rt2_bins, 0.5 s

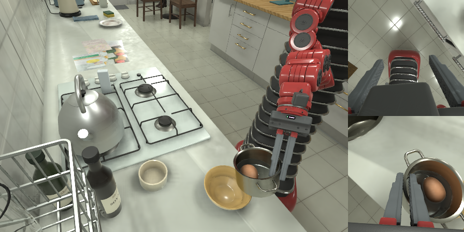R 712 -219 152, 78 0 -63, -16 -97 -19, 9. L 619 -1 299, 0 0 -100, 14 -99 0, 80. Camera 1034 -361 539, -71 -24 -66, -35 94 4

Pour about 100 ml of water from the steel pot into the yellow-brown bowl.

0 141 141 128 147 121 127 255 128 128 128 128 128 128 0
